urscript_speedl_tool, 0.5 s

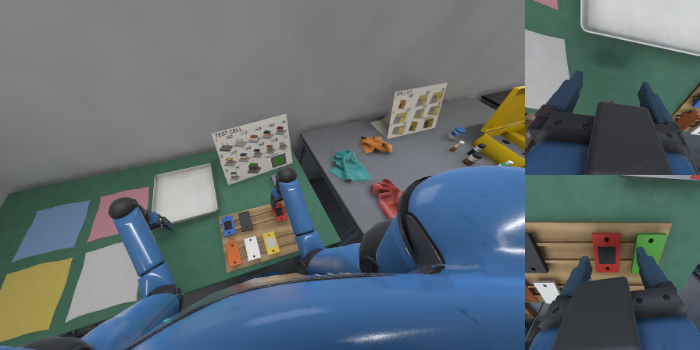R 90 773 388, -1 100 0, 89 0 45, 76. L -450 750 242, 0 100 0, 96 0 29, 94. Base. Head -17 54. Camera 1657, 0 81 58, 100 0 0

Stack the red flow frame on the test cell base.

speedl(in_tool([-0.037, -0.030, 0.057, -0.01, 0.00, 0.34]), a=5) # right
rq_move(50) # right
speedl(in_tool([0.000, 0.000, 0.000, 0.00, 0.00, 0.00]), a=5) # left
rq_move(0) # left
set_base([0.000, 0.000, 0.000])
set_head([0.00, 0.00])
